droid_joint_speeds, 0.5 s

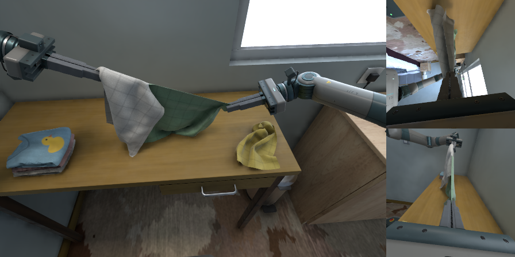R joints 67 56 -80 90 -28 55 -90, 614 -175 966, 0 95 -30, 100 0 0, 2. L joints 85 63 -78 98 -34 63 -67, 587 209 1136, -1 -91 -41, 100 -1 0, 2. Torso joints 696. Base. Head -5 49. Camera 133 -6 1419, 65 -5 -75, -8 -100 0

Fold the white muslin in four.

[0.00, 0.00, 0.00, 0.00, 0.00, 0.00, 0.00, 1.00, 0.00, 0.00, 0.00, 0.00, 0.00, 0.00, 0.00, 1.00, 0.000, 0.000, 0.000, 0.000, 0.00, 0.00]
